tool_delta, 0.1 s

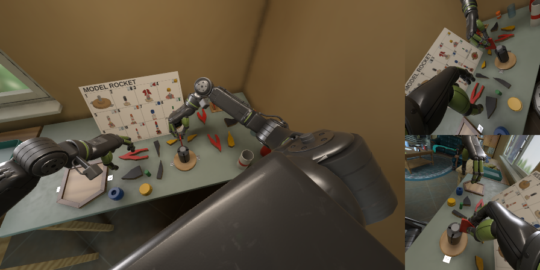R -93 526 341, -1 91 -42, -98 -8 -16, 0, tips 15 40 124, 24 51 126, 6 52 125, -10 43 56, -22 42 51. L -279 483 226, 0 100 0, -41 0 -91, 62, tips 15 -8 125, 24 -85 126, 7 -85 126, -10 -40 66, -22 -39 60. Base. Camera 675, 0 83 55, 100 0 0

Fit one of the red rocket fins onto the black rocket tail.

R499500503500499501501t508538478i493480490m498481489r500499500l501500500 L500500500500500500501t500500500m500499500r500500500l501500499 B500500500
